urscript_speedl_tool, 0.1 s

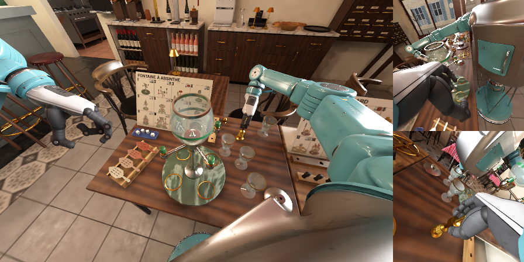R 241 455 464, 0 100 0, -47 0 -88, 28, tips 15 26 124, 24 69 125, 7 69 125. L -249 246 178, 10 88 -47, -98 -1 -21, 34, tips 15 -13 111, 16 -81 111, 6 -43 74. Base. Camera 573, 0 74 67, 100 0 0

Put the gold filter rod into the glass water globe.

speedl(in_tool([0.000, 0.000, 0.000, 0.00, 0.00, 0.00]), a=5) # right
rq_move(199) # right
set_thumb([0.000, 0.011, 0.000]) # right
set_index([0.000, -0.013, 0.000]) # right
set_middle([0.000, -0.013, 0.000]) # right
speedl(in_tool([0.000, 0.000, 0.000, 0.00, 0.00, 0.00]), a=5) # left
rq_move(164) # left
set_thumb([0.000, 0.000, 0.000]) # left
set_index([0.000, 0.000, 0.000]) # left
set_middle([0.000, 0.000, 0.000]) # left
set_base([0.000, 0.000, 0.00])
